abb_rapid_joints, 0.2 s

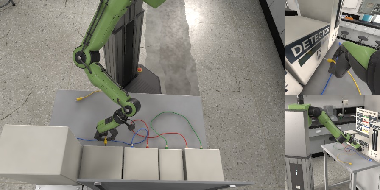R joints -11 44 90 -97 146, 309 -573 39, 24 -34 -91, -72 -69 7, 1, tips 18 35 106, 19 56 108, 6 45 62, -10 43 56. Torso joints 808. Base. Camera 546 -714 1008, -24 40 -88, 76 65 9
MoveAbsJ [-10.9,44.0,90.4,-96.8,145.6], vmax, fine, tool0;
g_MoveTo 0.7;
Set_thumb [17.9,35.0,106.1];
Set_index [18.6,56.2,107.9];
Set_middle [6.2,45.4,62.5];
Set_ring [-10.2,43.0,56.2];
Set_torso [807.8];
Set_base [0.0,0.0,0.0];

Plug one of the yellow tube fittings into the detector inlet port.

MoveAbsJ [-8.1,43.5,88.0,-98.5,142.4], vmax, fine, tool0;
g_MoveTo 0.0;
Set_thumb [22.6,58.3,91.2];
Set_index [24.5,33.2,86.9];
Set_ring [-10.2,43.0,56.1];
Set_base [-0.1,0.0,0.0];
